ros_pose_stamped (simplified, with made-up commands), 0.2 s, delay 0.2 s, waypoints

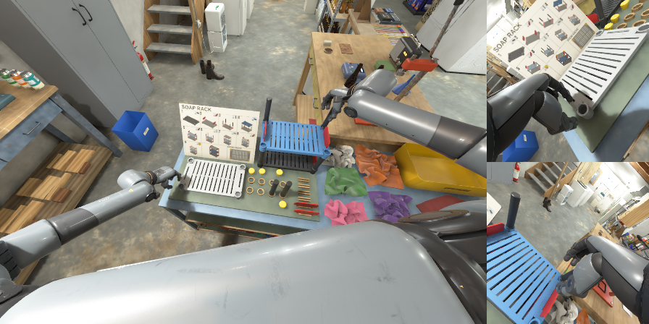R 581 -447 375, 3 -1 -100, 99 -12 3, 48, tips 17 14 124, 26 79 125, 6 79 125, -13 40 66. L 505 267 107, 0 0 -100, -78 62 0, 19, tips 16 -22 123, 26 -71 125, 6 -44 75, -13 -40 66. Base. Head -10 59. Camera 117 -12 856, 51 -9 -86, -17 -99 0
right_pose: {position: {x: 0.5810, y: -0.4470, z: 0.3753}, orientation: {x: 0.748, y: 0.664, z: 0.008, w: 0.014}}
right_gripper: {position: 0.0481}
right_thumb: {thumb_x: 0.0170, thumb_y: 0.0143, thumb_z: 0.1239}
right_index: {index_x: 0.0264, index_y: 0.0786, index_z: 0.1246}
right_middle: {middle_x: 0.0056, middle_y: 0.0791, middle_z: 0.1246}
right_ring: {ring_x: -0.0131, ring_y: 0.0404, ring_z: 0.0662}
left_pose: {position: {x: 0.5048, y: 0.2673, z: 0.1070}, orientation: {x: -0.436, y: 0.900, z: 0.001, w: 0.003}}
left_gripper: {position: 0.0188}
left_thumb: {thumb_x: 0.0162, thumb_y: -0.0220, thumb_z: 0.1231}
left_index: {index_x: 0.0257, index_y: -0.0710, index_z: 0.1248}
left_middle: {middle_x: 0.0056, middle_y: -0.0436, middle_z: 0.0752}
left_ring: {ring_x: -0.0131, ring_y: -0.0400, ring_z: 0.0663}
base: {forward: 0.0000, left: 0.0000, turn_left: 0.000}
head: {pan: -0.169, tilt: 1.028}

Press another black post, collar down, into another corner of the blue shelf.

right_pose: {position: {x: 0.5484, y: -0.4048, z: 0.3590}, orientation: {x: 0.696, y: 0.718, z: 0.004, w: 0.008}}
right_gripper: {position: 0.0482}
right_thumb: {thumb_x: 0.0162, thumb_y: 0.0141, thumb_z: 0.1239}
right_index: {index_x: 0.0264, index_y: 0.0791, index_z: 0.1249}
right_middle: {middle_x: 0.0056, middle_y: 0.0790, middle_z: 0.1247}
right_ring: {ring_x: -0.0134, ring_y: 0.0404, ring_z: 0.0651}
left_pose: {position: {x: 0.5054, y: 0.2674, z: 0.1071}, orientation: {x: -0.436, y: 0.900, z: 0.001, w: 0.003}}
left_gripper: {position: 0.0190}
left_thumb: {thumb_x: 0.0163, thumb_y: -0.0220, thumb_z: 0.1231}
left_index: {index_x: 0.0254, index_y: -0.0716, index_z: 0.1248}
left_middle: {middle_x: 0.0056, middle_y: -0.0436, middle_z: 0.0749}
left_ring: {ring_x: -0.0132, ring_y: -0.0399, ring_z: 0.0663}
base: {forward: 0.0000, left: -0.0001, turn_left: 0.001}
head: {pan: -0.166, tilt: 1.026}
